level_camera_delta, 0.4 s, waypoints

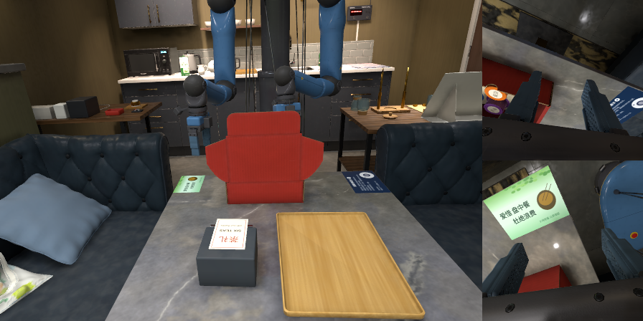R -163 355 1033, 0 100 0, 28 0 96, 94. L 163 344 1077, 4 97 -25, 98 0 19, 52. Base. Camera 1226, -2 37 93, 100 5 0

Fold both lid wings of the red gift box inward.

R497488456499494492460 L496494480500517500472 B499500500
